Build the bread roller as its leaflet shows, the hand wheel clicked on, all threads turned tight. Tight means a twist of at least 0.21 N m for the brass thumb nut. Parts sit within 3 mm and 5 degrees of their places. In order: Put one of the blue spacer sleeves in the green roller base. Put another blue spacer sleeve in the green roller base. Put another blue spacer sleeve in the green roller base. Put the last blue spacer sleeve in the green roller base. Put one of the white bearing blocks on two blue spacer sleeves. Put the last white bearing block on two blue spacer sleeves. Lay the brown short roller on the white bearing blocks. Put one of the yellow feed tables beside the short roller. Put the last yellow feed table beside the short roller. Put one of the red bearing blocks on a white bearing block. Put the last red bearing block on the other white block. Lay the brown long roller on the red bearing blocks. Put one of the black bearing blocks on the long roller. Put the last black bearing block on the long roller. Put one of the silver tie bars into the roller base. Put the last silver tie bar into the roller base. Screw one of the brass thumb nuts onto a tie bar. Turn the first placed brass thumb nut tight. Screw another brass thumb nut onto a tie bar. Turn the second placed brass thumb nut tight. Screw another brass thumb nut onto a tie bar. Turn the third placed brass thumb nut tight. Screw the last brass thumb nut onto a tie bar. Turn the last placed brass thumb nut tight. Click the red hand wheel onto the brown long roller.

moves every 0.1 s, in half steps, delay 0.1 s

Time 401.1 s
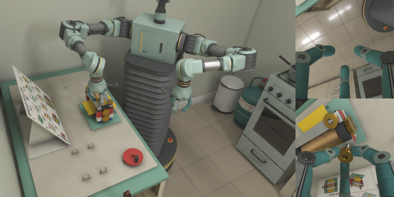C539 R457713497501599517450515415021t500483646i517511646m484509646e417644545 L556703479500600500448500585040t500528646i524486646m475486646e623636497

R498498504
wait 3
R500502504499500502500
R500506504497500501500
R500510504
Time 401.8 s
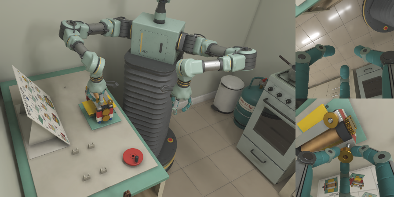C539 R457714497500599516450514415021t500483646i517511646m484509646e416644545 L556703479500600500448500585040t500528646i524486646m475486646e623636497

R498510504
R499510502t501509496i486491492m513494494
R499510502
R501510503
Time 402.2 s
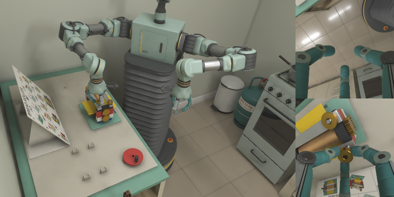C539 R456716497500599516450514415021t500483646i517510646m484510646e416645545 L556703479500600500448500585040t500528646i524486646m475486646e623636497

R500510504
R500510504
R498510504
R499508502
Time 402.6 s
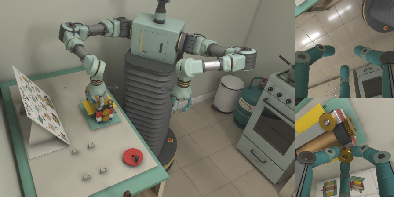C539 R457718497500599516450514415021t500482646i517510646m484510646e416647545 L556703479500600500448500585040t500528646i524486646m475486646e623636497

R499508502
R499508502
R501508503
hold
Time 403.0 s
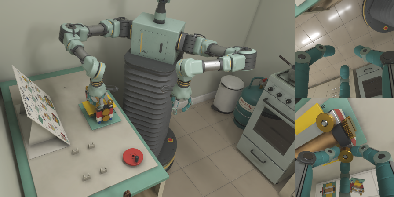C539 R457720497500599516450514415021t500482646i517510646m484509646e416648545 L556703479500600500448500585040t500528646i524486646m475486646e623636497

R498496504
hold
hold
R501498503
hold
